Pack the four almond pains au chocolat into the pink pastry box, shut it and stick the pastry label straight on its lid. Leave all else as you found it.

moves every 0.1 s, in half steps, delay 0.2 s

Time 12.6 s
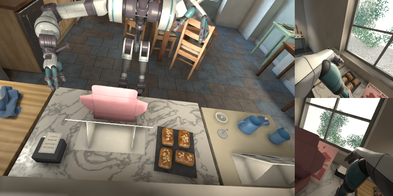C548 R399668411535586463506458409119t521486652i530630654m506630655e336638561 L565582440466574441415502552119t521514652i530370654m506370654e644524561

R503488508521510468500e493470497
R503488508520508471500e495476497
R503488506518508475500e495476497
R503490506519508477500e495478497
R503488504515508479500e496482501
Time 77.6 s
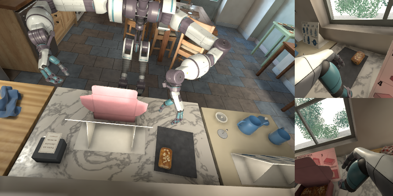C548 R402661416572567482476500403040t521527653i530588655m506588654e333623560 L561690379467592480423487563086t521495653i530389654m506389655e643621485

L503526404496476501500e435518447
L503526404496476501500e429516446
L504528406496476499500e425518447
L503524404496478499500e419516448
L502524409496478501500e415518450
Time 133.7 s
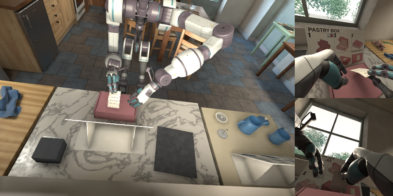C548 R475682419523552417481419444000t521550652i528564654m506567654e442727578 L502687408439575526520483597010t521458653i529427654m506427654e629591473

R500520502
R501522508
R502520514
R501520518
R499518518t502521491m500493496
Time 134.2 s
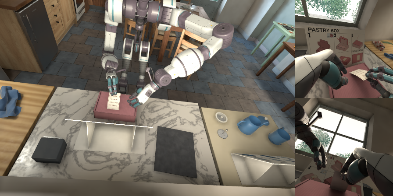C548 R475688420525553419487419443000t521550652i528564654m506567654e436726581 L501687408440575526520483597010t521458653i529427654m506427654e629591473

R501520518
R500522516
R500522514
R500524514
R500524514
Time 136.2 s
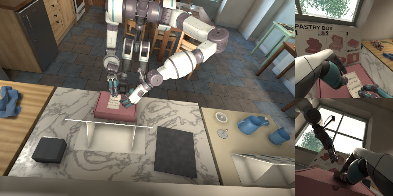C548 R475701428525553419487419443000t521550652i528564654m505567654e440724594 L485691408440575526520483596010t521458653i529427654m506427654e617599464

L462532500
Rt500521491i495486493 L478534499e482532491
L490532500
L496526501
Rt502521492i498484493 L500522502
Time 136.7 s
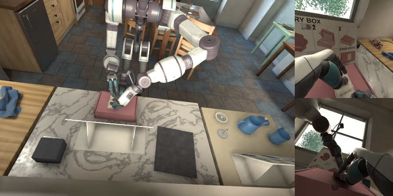C548 R475701428525553419487419443000t522550652i533564654m506567654e440724594 L473699408440575526520483596010t521458653i529427654m506427654e610608460

L500512500
hold
L500500500
L499496506
R500500500500500502500 L500494514
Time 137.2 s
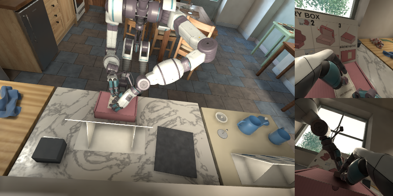C548 R475701428525553419487419443000t521550652i532564654m506567654e440724594 L473703408439575526520483597010t521458653i529427654m506428654e610611460

L501498518
L500502516
L500508510
Rt503516494i498488495m500494498 L499508504
Rt501505498i499496498m500498499
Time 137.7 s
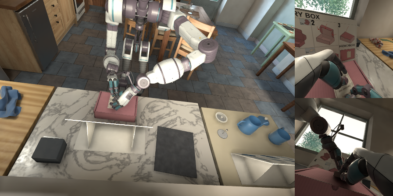C548 R475701428525553419487419443000t521550652i532564654m506568654e440724594 L473702412439575525519483597010t521458653i529427654m506427654e612613461

Rt500499500i500501500m500501500
L500504502
Rt500499500i500501500m500502500 Lm500498501
Rt500499500
Rt500497500i500503500m500503500
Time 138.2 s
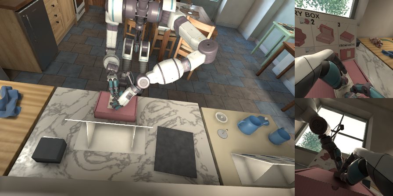C548 R475701429525553419487419443000t521549652i532565654m506569654e440724594 L473703412439575525520483597010t521458653i529427654m506428654e612614461

Rt500492500i500509500m500506500
Rt501490500i499510500m500506500
Rt501490500 Lm499498502
Rt501492501m500502500
Lm499497502
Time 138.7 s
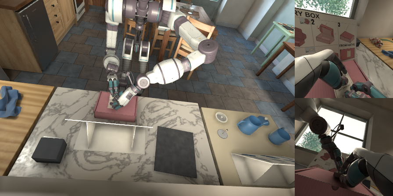C548 R475701429525553419487419443013t520541652i531574654m506575654e440724594 L473703412439575525520483597010t521458653i529427654m506428654e612613461

Rt502497501i499500500
R500498500
Rt502501500
R500496500t501502500
Rt501503500 Lm500496501
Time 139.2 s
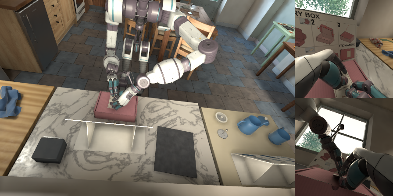C548 R475700428525553419487419443021t522534653i530576654m506576654e439724594 L473703412439575525520483597010t521457653i529427654m506428654e612613461

R500496500t501503500
R500498502t500503500 Lm500495502
R501498504
R501498508t500502500
R500496512
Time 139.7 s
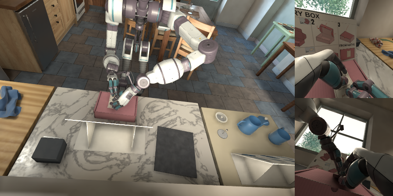C548 R475700429525553419487419443017t522538653i530576654m506576654e439724594 L473703412439575525520483597010t521457653i529427654m506428654e612613461

R501496518
R499498520t500501500
R499496522 Lm499494503
R500494526
R501494530 Lm499493503
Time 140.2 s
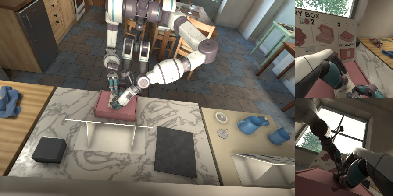C548 R475699432524553419487419443016t521539654i530576654m506576654e440723598 L473703412439575526520483597010t521457653i529427654m506428654e612613461

R501494532
R499492535t501500499 Lm499492503
R500494528
R500496516 Lm500492503
hold
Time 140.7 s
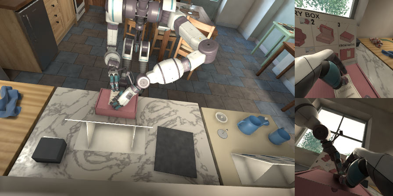C548 R475698440524553419487419443016t522540653i530576654m506576654e440721607 L473702412439575525520483597010t521457653i529427654m506427654e612613461

hold
hold
hold
R492496501e484498500 L500502498
R480488503 L500496500
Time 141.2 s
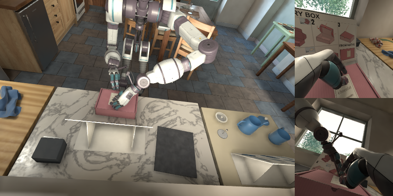C548 R476697442525553419487419443016t522539653i530576654m506576654e440720607 L473702412439575525520483597010t521457653i529427654m506427654e612613461

R465478508 L499492508m499493503e500490500
R451468512t500498500i500503500m500503500 L499492520m499497501
R439464512t500494500i500507500m500507500 L500494536m500501500
R430464507t500491500i500510500m500510500 L501498546500502500500m500506498
R423468498t500489500i500511500m500511500 L502504540m501506498
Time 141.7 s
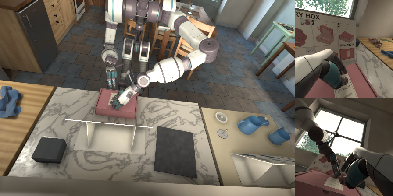C548 R467692443525553419487419443018t522538653i530577654m506577654e427718608 L473701415439575525519483597014t521457653i529427654m505420657e614613463

R418470491t500488500i500511500m500511500 L500510528
R413472487t500488500i500511500m500511500 L498514514
R411472486t500490500i500510500m500509500 L501512504
R411472486m500506500 L500504500
R413472487 L500498502e495486497
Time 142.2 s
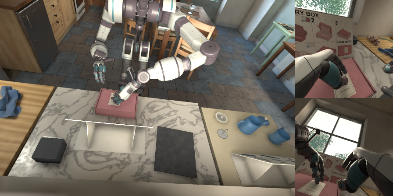C548 R445683442525553419488419443051t522522653i530594654m506594654e402710605 L474702423439575526520483597010t521457653i529427654m506427655e617618464

R419474488 L501496508e498486498
R425474489 L500494514e504496501
R446482490 L501500518e507506503
R467488493 L501504518e505510503
R486494498 L502506510e503510504
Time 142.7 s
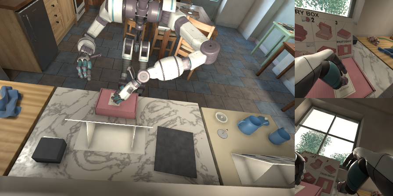C548 R423676439525553419488419443060t522518653i530598654m506598654e383699604 L474702425439575526520483596010t521457653i529427654m506426655e618617465

L501508504e500510502
R500500500 L500502500e500500500
L500498502e498494498
L499494508e502496502
L498492514e505502503
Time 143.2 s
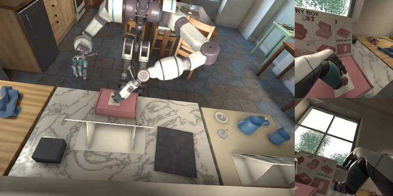C548 R420675438525553419488419443060t522518653i530598654m506598654e382698604 L474703427439575526520483596010t521457653i529427654m506427655e618617465

L501498518e505506503
L501506518e505510503
L500508512e505510503
L501508504e500508502
L500504500e500502500
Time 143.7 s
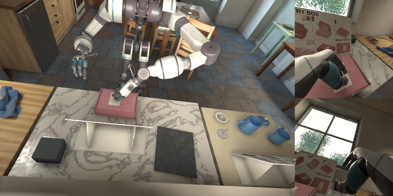C548 R420675438525553419488419443060t522518653i530598654m506598654e382698604 L474702431439575526520483596010t521457653i529427654m506427655e619619466

L500498500e500496500
L501494508e502498502
L500492514e507500503
L501498518e505506503
L500502516e503508504
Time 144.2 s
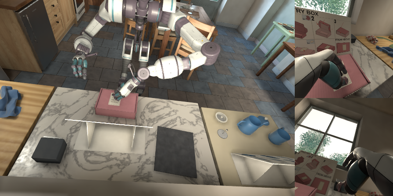C548 R420675438525553419488419443060t522518653i530598654m506598654e382698604 L474702432440575526520483596010t521457653i529427654m506427655e620619466

L500508510e503510504
L501508504e500508502
L500502500e500502500
L500498502e500498500
L501494508e502498502
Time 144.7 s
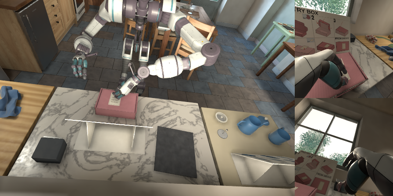C548 R420675438525553419488419443060t522518653i530598654m506598654e382698604 L474703435439575526520483596010t521457653i529427654m506427655e621621467

L500492514e505500503
L501498518e505506503
L499504518e503510504
L500510512e500510502
L500508502e500506500
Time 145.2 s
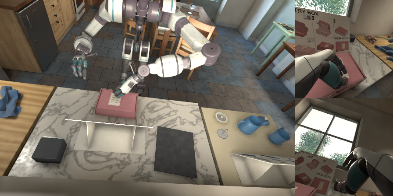C548 R420675438525553419488419443060t522518653i530598654m506598654e382698604 L474702438439575526520483596010t521457653i529427654m506426655e622622468

Le500504500
L500502500
hold
hold
Lm499499500
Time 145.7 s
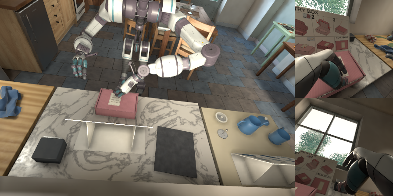C548 R420675438525553419488419443060t522518653i530598654m506598654e382698604 L474703439439575526520483596010t521457653i529427654m506427654e622623468

Lt500502500i500498500m499497500
L502494500t500506500i500494500m499492500
L506484499t500509500i500491500m500488500
L512466500t500511500i500489500m500487500
L519452503t500512500i500489500m500489500
L537448506t500512500i500489500m500490500
L554452510t500512500i500489500m500491500e547446531
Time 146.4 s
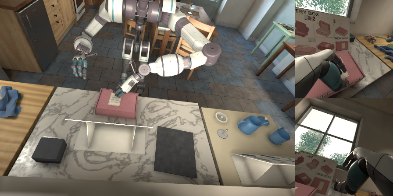C548 R420675438525553419488419443060t522518653i530598654m506598654e382698604 L476698439439575526520483596032t521467653i529417654m505414654e625618470

L573458513t500510500i500490500m501492500
L583462515t500506500
L590464516e569448564
L588462517m500499500e567446568
L588460517
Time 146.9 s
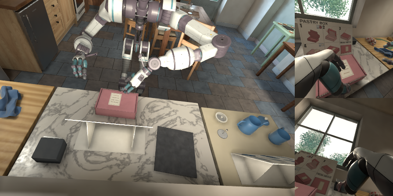C548 R420675438525553419488419443060t522518653i530598654m506598654e382698604 L494686442439575525520483597059t521482653i530402654m506402654e642606483

L588464517
L583464515e555456578
L577468514
L558474509
L535486507
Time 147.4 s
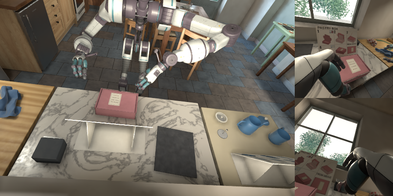C548 R420675438525553419488419443060t522518653i530598654m506598654e382698604 L518676446439575525520484597060t521482653i530402654m506402654e659595505

L514494502
L504498499
hold
hold
hold
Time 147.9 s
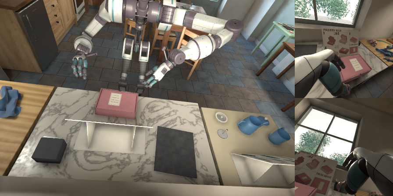C548 R420675438525553419488419443060t522518653i530598654m506598654e382698604 L525673447440575526520483596060t521482653i530402654m506402654e662594510

hold
hold
hold
hold
hold
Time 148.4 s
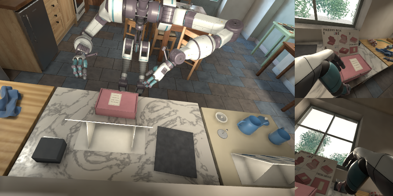C548 R420675438525553419488419443060t522518653i530598654m506598654e382698604 L525673447440576526520483596060t521482653i530402654m506402654e662594510

hold
hold
